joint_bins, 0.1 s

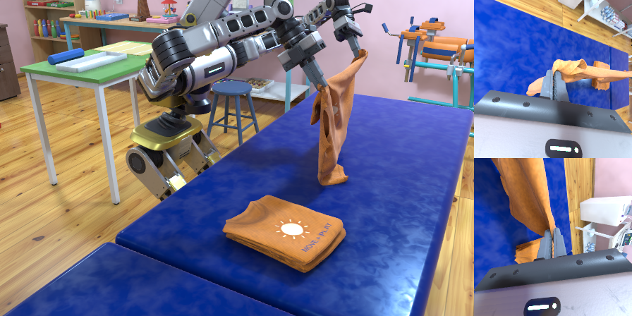R joints 125 35 -97 95 -90 81 -34, 534 -135 304, 59 4 -81, 81 6 59, 5. L joints 112 64 -80 99 102 -75 -144, 509 255 303, 56 -39 -73, -16 -92 36, 4. Torso joints 230. Base. Camera 924 -1173 615, -48 77 -43, 85 52 -1

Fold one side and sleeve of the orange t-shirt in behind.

127 132 128 136 130 129 132 13 127 131 128 135 129 125 132 12 128 128 128 128
